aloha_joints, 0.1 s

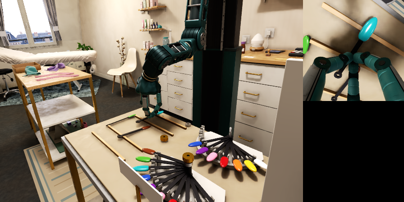R joints -2 6 83 -39 -98 -79, 401 -56 47, 0 0 -100, 19 98 0, 0, tips 0 -9 153, 6 4 152, -6 4 153. Torso joints 818. Base. Camera 942 424 377, -71 -61 -35, -63 77 -6
[-0.040, 0.111, 1.447, -0.683, -1.706, -1.379, 0.00, 0.000, -0.009, 0.153, 0.006, 0.004, 0.152, -0.006, 0.004, 0.153, 0.818, 0.000, 0.000, 0.000]

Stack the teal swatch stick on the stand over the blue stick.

[-0.039, 0.109, 1.463, -0.684, -1.717, -1.390, 0.00, 0.000, -0.001, 0.149, -0.005, -0.003, 0.146, 0.005, -0.003, 0.146, 0.818, 0.000, 0.000, 0.000]
